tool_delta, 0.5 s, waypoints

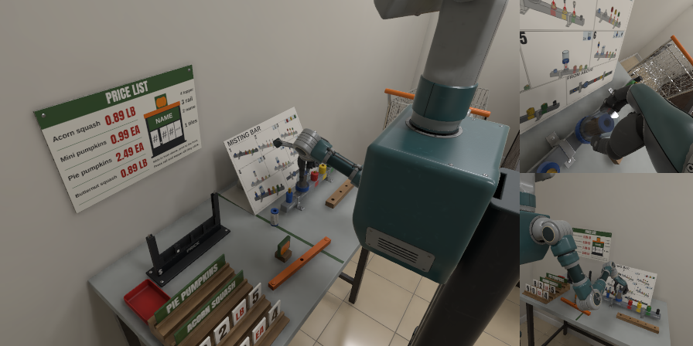R 168 709 1022, 1 100 0, 28 0 96, 40, tips 18 18 124, 25 74 126, 5 73 125, -10 40 59, -21 40 54. Base. Camera 833, 0 57 82, 100 0 0

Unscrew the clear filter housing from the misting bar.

R500498502501500373485t497523495i498487498m501489497r500501498l500502498 B500500500
